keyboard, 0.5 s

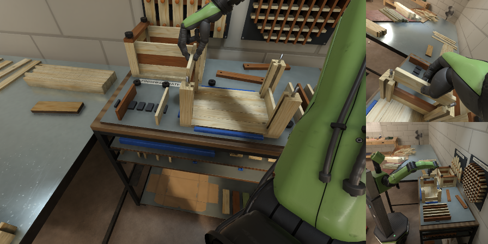R 27 245 500, -8 98 -17, -99 -5 14, 5, tips 15 37 124, 24 57 125, 6 57 125, -10 43 56. Base. Head -35 47. Camera 1297, 0 73 68, 100 0 0

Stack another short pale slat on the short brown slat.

> a1 f4 s3 x5
